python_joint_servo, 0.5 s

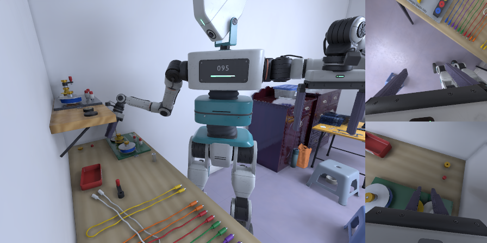R joints -33 21 90 87 57 -86 132, 49 -725 75, 44 -24 -86, -50 -87 -1, 33. L joints 99 72 -79 123 -76 105 -127, 349 311 319, 0 0 -100, 0 -100 0, 128. Torso joints 389. Base. Camera 935 51 515, -91 -27 -32, -28 96 -3
right.servo_j([-0.569, 0.364, 1.579, 1.517, 1.000, -1.495, 2.301])
right.gripper.move(0.033)
left.servo_j([1.730, 1.263, -1.375, 2.154, -1.332, 1.831, -2.214])
left.gripper.move(0.128)
torso.move(0.389)
base.move(0.000, 0.000, 0.000)

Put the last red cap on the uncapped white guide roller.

right.servo_j([-0.420, 0.565, 1.523, 1.149, 0.855, -1.244, 2.361])
